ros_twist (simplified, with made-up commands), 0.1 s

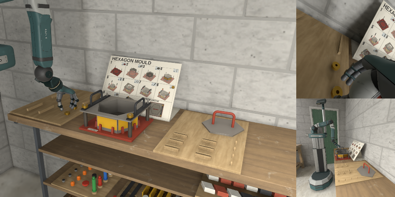R 103 457 52, -12 4 -99, 31 95 0, 36, tips 15 21 124, 21 72 126, 4 72 125. Base. Camera 987 -432 553, -41 84 -35, 90 44 3

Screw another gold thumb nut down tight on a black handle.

twist: {linear: {x: -0.005, y: 0.008, z: -0.052}, angular: {x: 0.00, y: 0.00, z: 0.00}}
gripper: {position: 0.036}
thumb: {thumb_x: 0.000, thumb_y: 0.000, thumb_z: 0.000}
index: {index_x: 0.000, index_y: 0.000, index_z: 0.000}
middle: {middle_x: 0.000, middle_y: 0.000, middle_z: 0.000}
cmd_vel: {linear: {x: 0.000, y: 0.000}, angular: {z: 0.00}}
